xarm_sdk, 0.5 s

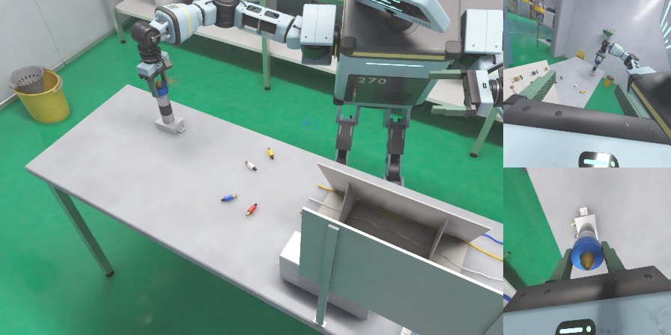R 233 -771 177, 1 1 -100, 94 -33 0, 51. L 430 70 382, -1 -100 -7, -99 0 14, 110. Camera 1354 -200 1073, -66 -16 -74, -17 98 -6
right.set_servo_cartesian([233.2, -771.1, 177.5, 179.8, -0.7, 70.7])
right.set_gripper_position(396)
left.set_servo_cartesian([430.4, 69.9, 381.7, 116.8, -81.1, -27.2])
left.set_gripper_position(850)

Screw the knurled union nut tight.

right.set_servo_cartesian([233.1, -771.2, 177.3, 180.2, -0.4, 8.8])
right.set_gripper_position(319)
left.set_servo_cartesian([430.4, 69.9, 381.4, 116.8, -81.1, -27.2])
